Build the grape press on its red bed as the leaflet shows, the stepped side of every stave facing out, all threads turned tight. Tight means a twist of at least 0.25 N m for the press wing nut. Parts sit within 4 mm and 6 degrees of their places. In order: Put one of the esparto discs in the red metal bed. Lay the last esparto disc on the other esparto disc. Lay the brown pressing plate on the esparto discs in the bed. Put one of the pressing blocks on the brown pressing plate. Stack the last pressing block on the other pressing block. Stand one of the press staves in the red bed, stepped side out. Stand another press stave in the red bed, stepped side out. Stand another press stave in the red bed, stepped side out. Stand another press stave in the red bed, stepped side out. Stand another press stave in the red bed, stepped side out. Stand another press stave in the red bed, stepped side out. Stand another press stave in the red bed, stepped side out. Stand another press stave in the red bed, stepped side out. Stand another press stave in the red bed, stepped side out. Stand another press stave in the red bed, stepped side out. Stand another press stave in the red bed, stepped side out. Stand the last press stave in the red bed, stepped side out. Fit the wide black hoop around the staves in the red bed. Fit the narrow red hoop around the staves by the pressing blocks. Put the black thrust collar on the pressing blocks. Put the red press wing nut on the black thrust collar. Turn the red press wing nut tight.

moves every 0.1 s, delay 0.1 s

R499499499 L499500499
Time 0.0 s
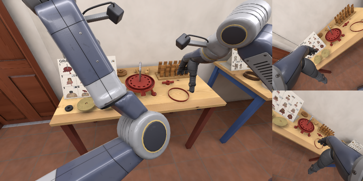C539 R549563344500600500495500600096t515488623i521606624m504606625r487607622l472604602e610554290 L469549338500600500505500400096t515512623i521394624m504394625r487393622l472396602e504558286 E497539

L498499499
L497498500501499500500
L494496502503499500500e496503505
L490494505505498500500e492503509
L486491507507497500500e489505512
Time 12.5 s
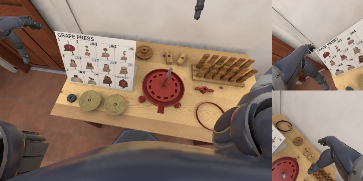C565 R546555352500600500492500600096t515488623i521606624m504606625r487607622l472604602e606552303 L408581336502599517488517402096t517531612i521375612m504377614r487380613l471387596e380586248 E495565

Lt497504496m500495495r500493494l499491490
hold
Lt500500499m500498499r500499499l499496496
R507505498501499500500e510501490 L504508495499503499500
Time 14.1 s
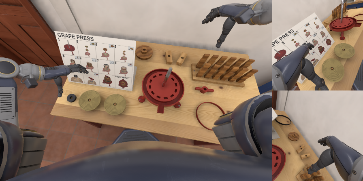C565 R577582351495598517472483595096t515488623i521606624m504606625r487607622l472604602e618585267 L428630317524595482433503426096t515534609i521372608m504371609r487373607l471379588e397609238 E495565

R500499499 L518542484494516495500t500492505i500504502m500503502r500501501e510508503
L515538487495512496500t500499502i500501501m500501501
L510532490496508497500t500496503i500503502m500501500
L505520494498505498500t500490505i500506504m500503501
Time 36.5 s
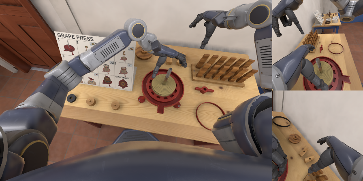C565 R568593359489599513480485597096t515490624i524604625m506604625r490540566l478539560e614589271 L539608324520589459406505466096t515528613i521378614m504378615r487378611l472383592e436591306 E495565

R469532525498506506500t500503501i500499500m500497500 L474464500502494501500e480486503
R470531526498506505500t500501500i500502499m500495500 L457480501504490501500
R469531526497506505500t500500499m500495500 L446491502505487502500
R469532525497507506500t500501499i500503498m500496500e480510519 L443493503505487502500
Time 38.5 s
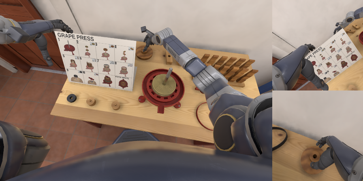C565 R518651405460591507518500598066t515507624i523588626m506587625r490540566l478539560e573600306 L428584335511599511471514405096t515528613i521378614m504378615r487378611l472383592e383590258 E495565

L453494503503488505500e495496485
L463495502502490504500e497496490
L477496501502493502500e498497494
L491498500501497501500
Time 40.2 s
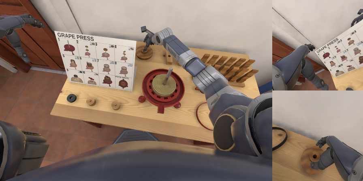C565 R518651405460591507518500598065t515507624i523587626m506587625r490540566l478539560e573600306 L408582337503599517487517402096t515528613i521378614m504378615r487378611l472383592e381588250 E495565

R501519498t500504500i500497500m500496500
R501523498i500496500m500495500 L501500499
R501520498t500504500i500496500m500495500
R501512498t500503500i500499500m500498500
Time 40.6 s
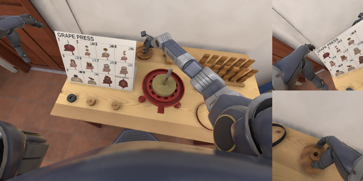C565 R518659404460591507518500598059t515510624i523584626m506583625r490540566l478539560e571602305 L408582337503599517487517402096t515528613i521378614m504378615r487378611l472383592e381588250 E495565

Rt501513499i500494500m500494499r500500498l500501498
Rt500502500i500498500m500498500r500500501l501500500
Rt500509499i500494499m500494499r500500499l501500499
Rt501518496i500489498m500490498r500500497l500500497
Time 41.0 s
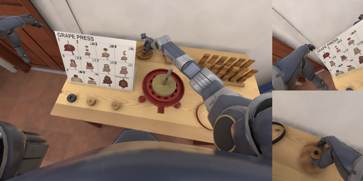C565 R518661404460591507518500598048t515516624i523580626m506579625r490540565l479539559e570603305 L408582337503599517487517402096t515528613i521378614m504378615r487378611l472383592e381588250 E495565

Rt502532491i499483497m500483496r500500497l500500497
Rt503530491i499485497r500500497l501500497
Rt503531490i498483497m500482495r500500497l501501498
Rt503532490l501501498
Rr500500497l500500498
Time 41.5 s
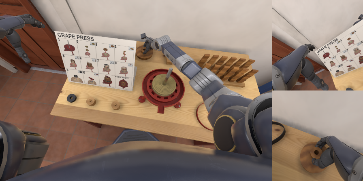C565 R518661404460591507518500598040t516520624i524575625m506575625r490540561l479540555e570603305 L408582337503599517487517402096t515528613i521378614m504378615r487378611l472383592e381588250 E495565

R501499499l500500498
hold
Rr500501498l500501498
hold
R501499499
Rr499501499l500501499
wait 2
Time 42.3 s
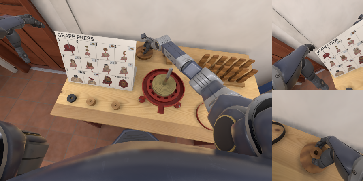C565 R519661404460591507518500598040t516520624i524575625m506575625r490541556l478541551e570603305 L408582337503599517487517402096t515528613i521378614m504378615r487378611l472383592e381588250 E495565

R502484496500499500500r500502500
R504468491500496500500e516495498
R506457484500492500500e524495495
R508454476500489500500e526497491
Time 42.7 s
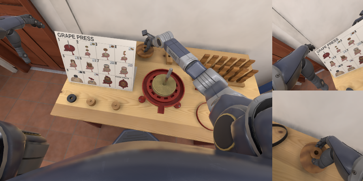C565 R520652402460592506514500599040t516520624i524575625m506575625r490543556l478542551e574602304 L408582337503599517487517402096t515528613i521378614m504378615r487378611l472383592e381588250 E495565

R508453472500487501500e526496491
R507453472500487501500e524492493
R507453473499487500500
R508453473499487500500
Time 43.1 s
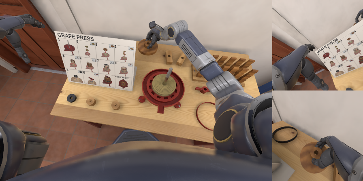C565 R522632390460591499496499600040t516520624i524575625m506575625r490543556l478542551e585600299 L408582337503599517487517402096t515528613i521378614m504378615r487378611l472383592e381588250 E495565

R508453472500486500500
R508454471500486501500
R509455470499485501500e517484500
R509456468499484500500e517482500
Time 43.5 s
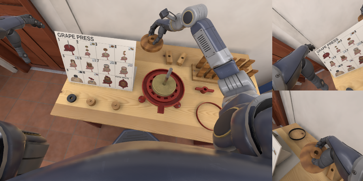C565 R526612378461591491476499597040t516520624i524575625m506575625r490543556l478542551e593596297 L408582337503599517487517402096t515528613i521378614m504378615r487378611l472383592e381588250 E495565

R510458465500483500500e515484498
R510462462499481500500e514487497
R511468458499480501500e512490496
R512473455499478501500e511494493
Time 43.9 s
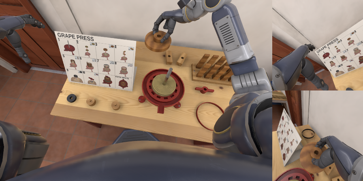C565 R530595362465592480451500587040t516520624i524575625m506575625r490543556l478542551e600590296 L408582338503599517487517402096t515528613i521378614m504378615r487378611l472383592e381588250 E495565

R513482452500477500500e510498490
R513491450500476500500e509503487
R513497449499475501500e507506486
R513501450499476501500
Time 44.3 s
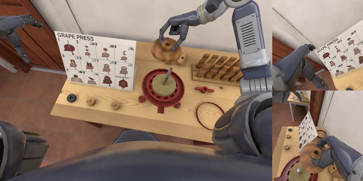C565 R535589341474592470424500565040t516520624i524575625m506575625r490543556l478542551e605589291 L408582338503599517487517402096t515528613i521378614m504378615r487378611l472383592e381588251 E495565

R510506459499480500500e505507486
R507509470499485500500e509500486
R504506484499492500500e508497491
R502501494e503498498
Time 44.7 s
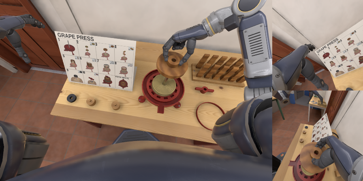C565 R539593325483592464410500544040t516520624i524575625m506575625r490543556l478542551e608592284 L408582338503599517487517402096t515528613i521378614m504378615r487378611l472383592e381588251 E495565

Re500499501
hold
hold
hold
R500505499
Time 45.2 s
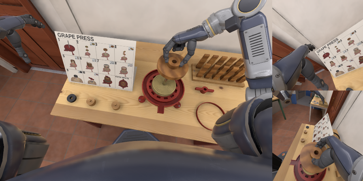C565 R540593325483591463410500543040t516520624i524575625m506575625r490543556l478542551e609591283 L408582338503599517487517402096t515528613i521378614m504378615r487378611l472383592e381588251 E495565

R500511499501499500500
R500514498
R500516499
R500523499
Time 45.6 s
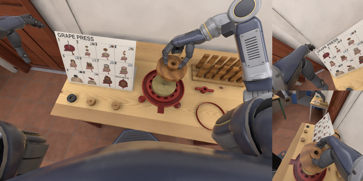C565 R540597324483592464409500542040t516520624i524575625m506575625r490543556l478542551e608594281 L408582338503599517487517402096t515528613i521378614m504378615r487378611l472383592e381588251 E495565

R500531499e496516485
R500539499e494519482
R501543499e491521481
R501541499e490519482
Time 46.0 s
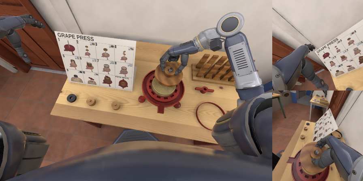C565 R539611324483592464409500542040t516520624i524575625m506575625r490543556l478542551e605601275 L408582338503599517487517402096t515528613i521378614m504378615r487378611l472383592e381588251 E495565

R500536499e491515485
R500527499e493511489
R500517499e495507493
R500508499e498503497
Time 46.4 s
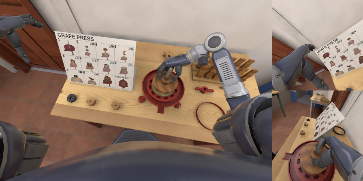C565 R539627324483592464409500542040t516520624i524575625m506575625r490543556l478542551e601608269 L408582338503599517487517402096t515528613i521378614m504378615r487378611l472383592e381588251 E495565

hold
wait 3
Rt502517497i499492499m500491498
Rt500499500i500499500m500499500
Rt500499500i500501500m500501500
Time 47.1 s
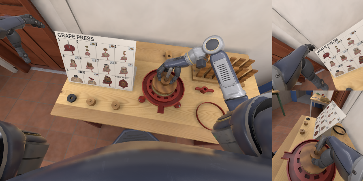C565 R539629325483592464409500542041t516519624i524575625m506575625r490543556l478542551e600609268 L408582338503599517487517402096t515528613i521378614m504378615r487378611l472383592e381588251 E495565

Rt500498500i500503500m500503500
Rt500498500i500504500m500504500
Rt500491500i500508500m500508500r500499502l500499501
Rt499490500i500508500m500512500r500500504l500498505
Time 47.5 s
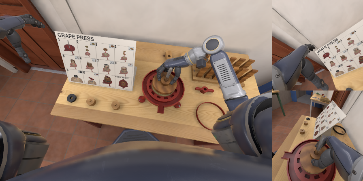C565 R539629324483592464409500542048t516516624i524579625m506579625r490543556l478542551e600609268 L408582338503599517487517402096t515528613i521378614m504378615r487378611l472383592e381588251 E495565

Rt499493500i500505500m500511500r500499504l500499504
Rt500498500m500508500l501498504
Rr500497504l501499504
R501492499r500498505l501499504
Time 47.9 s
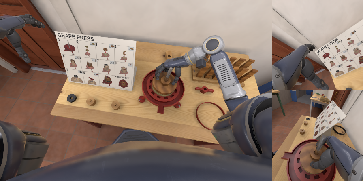C565 R539629324483592464409500542065t515508624i524585625m507591625r490542561l478539556e600609268 L408582338503599517487517402096t515528613i521378614m504378615r487378611l472383592e381588251 E495565

R501477499r500498503
R500461499m500495500r500500502
R500451499m500494500e513478520
R500447499e514473523
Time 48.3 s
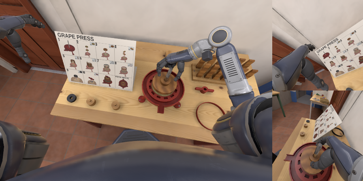C565 R539617324483592464409500542064t515508624i524585625m507589625r490540565l479539559e602606271 L408582338503599517487517402096t515528613i521378614m504378615r487378611l472383592e381588251 E495565

R500445499e512472525
R502455504500507500500t500502500i500499500e509478517
R506475514500519501500t500507500i499496500m500497500r500501499l500501499e507489502
R509491521500527501500t500502500i500499500m500499500r500500501l500501500
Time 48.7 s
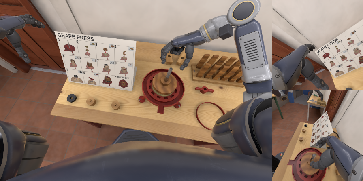C565 R540597326481592466413500549062t515509624i524585625m507586625r490540565l479539559e608595280 L408582338503599517487517402096t515528613i521378614m504378615r487378611l472383592e381588251 E495565

R511500523500530501500t500499500m500499500r500500501l500500501
R511503524500531501500t500498500i500501500m500499500
R509505524500532500500
R509506524500532500500i500499500e501504491
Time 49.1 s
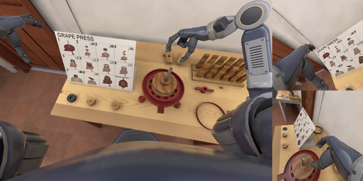C565 R544596338466592478444500583059t515510624i524584625m507584625r490540566l479539560e609596276 L408582338503599517487517402096t515528613i521378614m504378615r487378611l472383592e381588251 E495565

R509507523500531500500m500499500
R509509523500531500500t500503500
R509512523500532500500t500501500
R508515523501532500500t500503500i500498500m500499500
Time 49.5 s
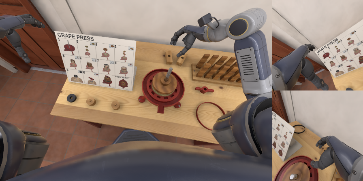C565 R548600349460591496490500599057t515511624i524583625m507583625r490540566l479539560e609598273 L408582338503599517487517402096t515528613i521378614m504378615r487378611l472383592e381588251 E495565

R507518524501531500500t499500500i500499500
R507522524500531500500e487510508
R508525523500532500500t500499500e485510510
R508528523500532500500m500499500e481512512
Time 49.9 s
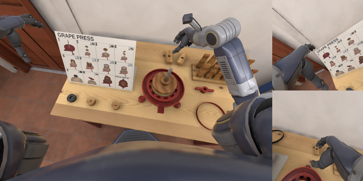C565 R552609361462591515537500593055t515512624i524582625m506582625r490540566l479539560e604603275 L408582338503599517487517402096t515528613i521378614m504378615r487378611l472383592e381588251 E495565

R507532524500532500500e478512515
R506535524500532499500e476510518
R506538524500532499500e475508520
R506540524500532500500e474505523
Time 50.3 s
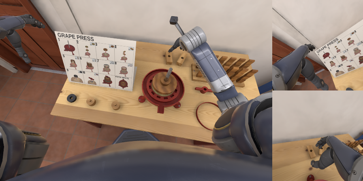C565 R555623373473591531576500565055t515512624i524582625m506582625r490540566l479539560e595608281 L408582338503599517487517402096t515528613i521378614m504378615r487378611l472383592e381589251 E495565

R507541524501532500500t500501500e472502526
R507541525501532499500e469497529
R507541525500532500500e466492533
R505538521500528500500
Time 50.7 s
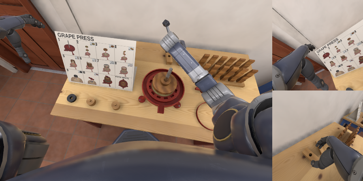C565 R559641385491591541598500522055t515512624i524582625m506582625r490540566l479539560e583609292 L408582338503599517487517402096t515528613i521378614m504378615r487378611l472383592e381589251 E495565

R504534515500521500500
R503524508500512500500
R502510502500505500500
hold
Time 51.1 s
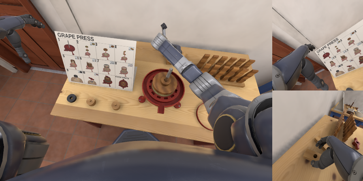C565 R561654391502591542600500496055t515512624i524582625m506582625r490540566l479539560e571606301 L408582337503599517487517402096t515528613i521378614m504378615r487378611l472383592e381588250 E495565

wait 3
R500500499
hold
hold
R500500499
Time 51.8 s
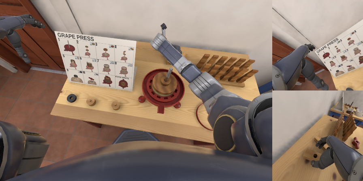C565 R561654391502591542600500495055t515512624i524582625m506582625r490540566l479539560e570605302 L408582338503599517487517402096t515528613i521378614m504378615r487378611l472383592e381588250 E495565

hold
hold
hold
Re503495504
Re508489508
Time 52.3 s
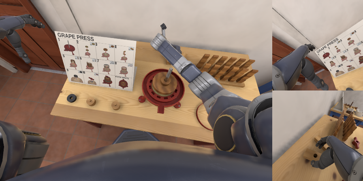C565 R561654391502591542600500495055t515512624i524582625m506582625r490540566l479539560e570605302 L408582338503599517487517402096t515528613i521378614m504378615r487378611l472383592e381588250 E495565

Re511485510
Re510483511
Re509482511
Re508481511
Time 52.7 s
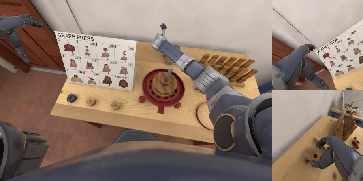C565 R561654391502591542600500495055t515512624i524582625m506582625r490540566l479539560e575600306 L408582338503599517487517402096t515528613i521378614m504378615r487378611l472383592e381588250 E495565

Re507480512
Re505479512
Re503482510
hold
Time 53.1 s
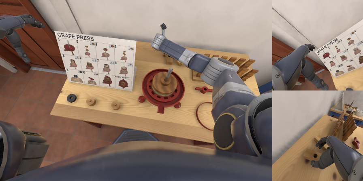C565 R561654391502591542600500495055t515512624i524582625m506582625r490540566l479539560e578591310 L408582337503599517487517402096t515528613i521378614m504378615r487378611l472383592e381588250 E495565

hold
hold
R501510499
R500520498t500504500i500496500m500496500
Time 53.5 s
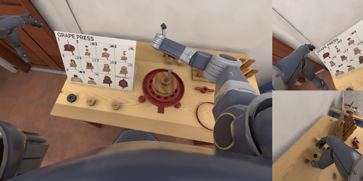C565 R561654391502591542600500495055t515512624i524582625m506582625r490540566l479539560e579589311 L408582337503599517487517402096t515528613i521378614m504378615r487378611l472383592e381588250 E495565

R500522498t500505500i500495500m500495500
R500520498i500495500e491505500
R500512498t500507499m500497499r500500499l500500499
Rt500501500m500499500r499500500l501500500
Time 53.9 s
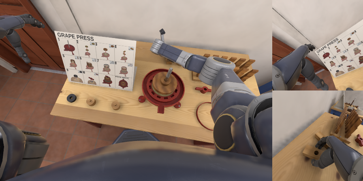C565 R561663390502591542600500495046t515516625i524577625m506577625r490540566l479539560e575592311 L408582337503599517487517402096t515528613i521378614m504378615r487378611l472383592e381588250 E495565

hold
Rt500502500i500496500m500497501
Rt500504500i500495500m500496500
Rt500504500i500495500m500495500r501500500
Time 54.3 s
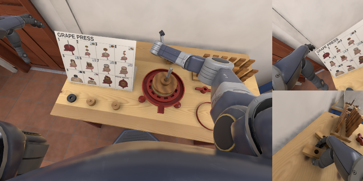C565 R560664390502591542600500495040t515520624i524574625m506574625r490540566l479539560e575592311 L408582337503599517487517402096t515528613i521378614m504378615r487378611l472383592e381588250 E495565

Rt500504500i500495500m500495500
Rt499500500i500499500m500499500
Rt500511498i499495499m500496499r500500498l500500499
Rt502522494i499490497m499491496r500500497l500500497
Rt503529491i498486496m499487495
Rr500500497l501500497
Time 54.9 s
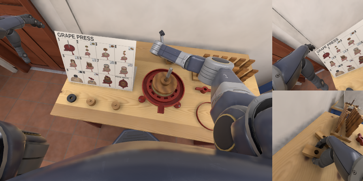C565 R560664390502591542600500495033t515523624i524571625m506571625r490540565l479539558e575592311 L408582337503599517487517402096t515528613i521378614m504378615r487378611l472383592e381588250 E495565

Rt503528491i498485496m500487495r500500497
Rl501501498
Rr500500497l500500498
hold
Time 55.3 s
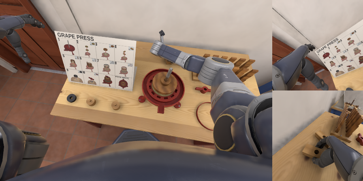C565 R560664390502591542600500495032t515524624i523571625m506571625r491540561l480539555e575592311 L408582337503599517487517402096t515528613i521378614m504378615r487378611l472383592e381588250 E495565

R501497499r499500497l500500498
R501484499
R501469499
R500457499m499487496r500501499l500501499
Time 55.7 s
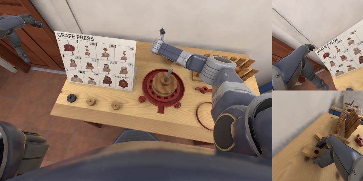C565 R561660390502591542600500495032t515524624i523571625m506571625r490540558l479539553e576591311 L408582337503599517487517402096t515528613i521378614m504378615r487378611l472383592e381588250 E495565

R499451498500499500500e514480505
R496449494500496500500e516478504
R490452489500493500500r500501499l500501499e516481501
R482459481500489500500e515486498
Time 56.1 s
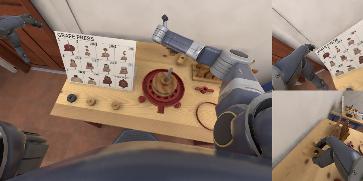C565 R559639389501591542600500499032t515524624i523571625m506571625r490541557l479540552e583584312 L408582337503599517487517402096t515528613i521378614m504378615r487378611l472383592e381588250 E495565

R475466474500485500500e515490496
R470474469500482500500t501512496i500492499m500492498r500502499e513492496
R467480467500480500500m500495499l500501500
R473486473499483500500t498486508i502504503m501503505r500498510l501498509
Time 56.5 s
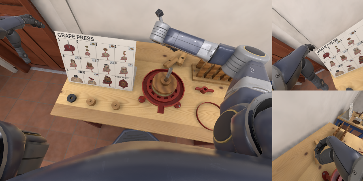C565 R547625377491590542597499523000t517548617i522557623m505556621r490542556l478541551e590579310 L408582338503599517487517402096t515528613i521378614m504378615r487378611l472383592e381588250 E495565

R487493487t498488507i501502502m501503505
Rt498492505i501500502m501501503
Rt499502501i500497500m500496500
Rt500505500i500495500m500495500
